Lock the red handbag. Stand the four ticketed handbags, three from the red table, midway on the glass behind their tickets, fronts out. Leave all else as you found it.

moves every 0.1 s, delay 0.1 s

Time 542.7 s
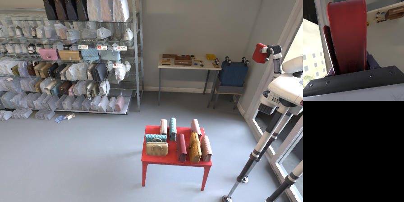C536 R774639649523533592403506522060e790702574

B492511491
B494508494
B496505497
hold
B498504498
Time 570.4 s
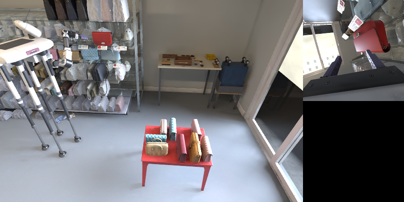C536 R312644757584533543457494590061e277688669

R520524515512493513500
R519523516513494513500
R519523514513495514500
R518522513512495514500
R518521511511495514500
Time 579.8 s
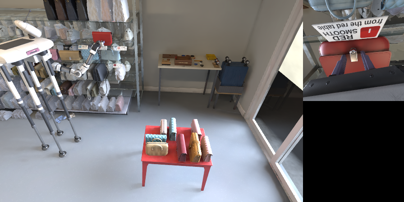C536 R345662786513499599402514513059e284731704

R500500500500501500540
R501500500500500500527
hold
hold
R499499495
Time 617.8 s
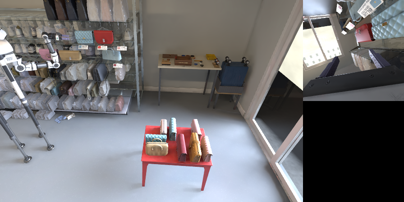C536 R269642745592518535466494594092e195718747

R545543486499509506500
R540547491498506506500
R535549494497504506500
R531552497497503507500
R529554498497503508500
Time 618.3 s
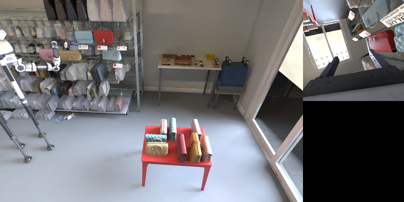C536 R289665739593528524477494597092e196731740

R526556500496502508500
R523556501495502508500
R519556503496501508500e493521493
R516553504496501507500e492519495
R511542504497500505500
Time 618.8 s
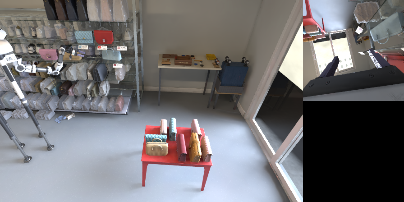C536 R301693740589542518481498598092e194742736

R507529502497500504500
R503515501
hold
hold
hold
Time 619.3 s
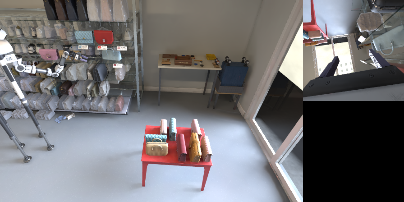C536 R303704740587547517481500598092e193745735

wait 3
B500499500
B501497500
B501496500
B501494499
B501493499
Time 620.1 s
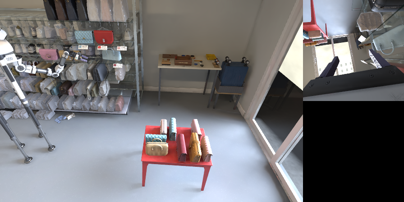C536 R305704739587547517481500598092e194744734

B502491499
B502490500
B503489499
B503487499
B503486499
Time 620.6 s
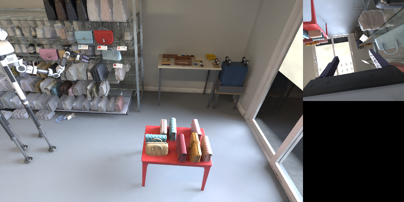C536 R309704736587547516481500598092e199744731

B503484499
B504483499
B504481499
B504480499
B505479498
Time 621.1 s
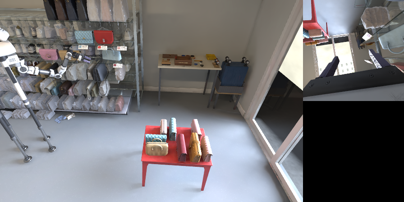C536 R317704730587547516482500598092e207744726

B505478498
B505476498
B505475498
B506473498
B506472498
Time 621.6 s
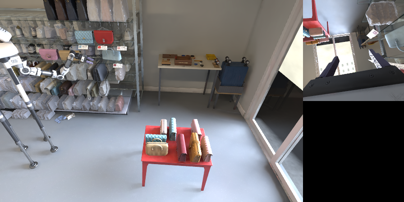C536 R329704722587547516482500598092e218744718

B506471498
B506470498
B507469498
B507467498
B508466497
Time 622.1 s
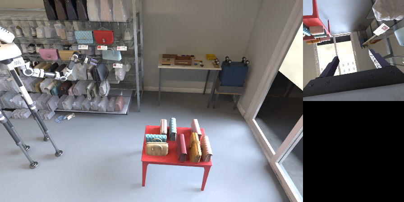C536 R342704712587547515483500599092e232744709

B508465497
B508465497
B507463498
B508462498
B508461497
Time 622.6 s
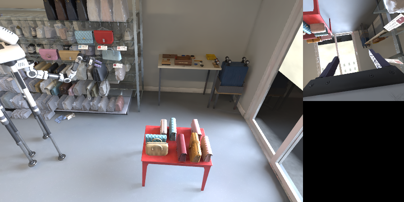C536 R359704700587547514484500599092e248744698

B509461497
B509459497
B509458497
B509457497
B509457497
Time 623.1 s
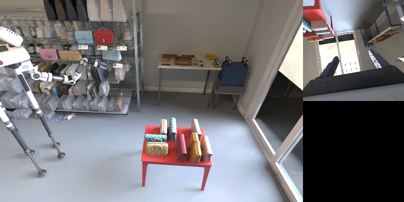C536 R378704686587547513485500599092e267744685

B509456497
B509456496
B510455496
B510454497
B510453497
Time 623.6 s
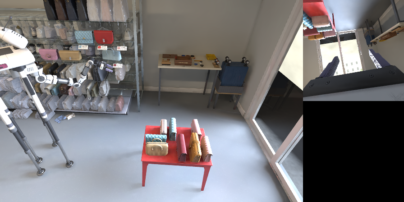C536 R398704670588547512486500599092e287744671

B510452497
B510452496
B511452496
B511451496
B511451497
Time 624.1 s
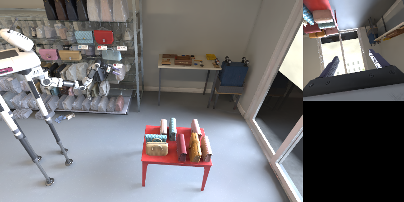C536 R419704653588547511487500599092e309744655

B510450497
B510450496
B511450496
B511450496
B511449497
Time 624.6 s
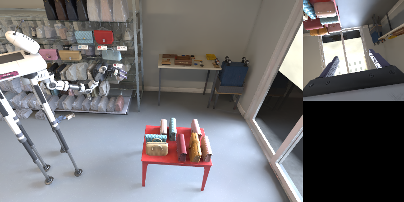C536 R441704635588547510489500599092e331744639

B511449496
B511449496
B511449496
B511449497
B511449497
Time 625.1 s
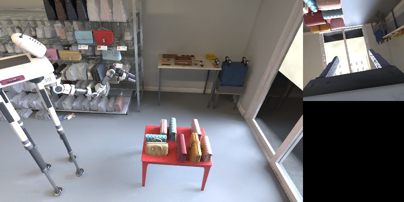C536 R463704617588547509490500599092e353744621

B511449496
B511449496
B511449496
B511449496
B510449496
